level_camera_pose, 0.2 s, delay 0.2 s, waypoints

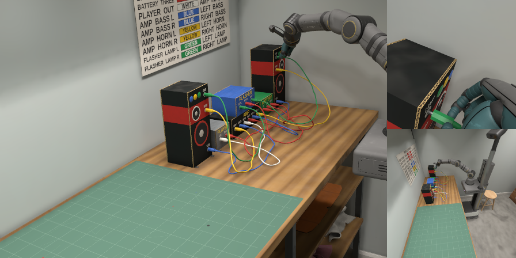R 338 445 1923, -40 88 25, 58 3 81, 1, tips 15 29 90, 16 47 92, 6 38 53. Base. Camera 664, -3 35 93, 100 7 0
R585611731460588525558503581001t500500500i500500500m500500500 B500500500

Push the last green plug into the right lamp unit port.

R582611732459587525558503582000t503514492i503485490
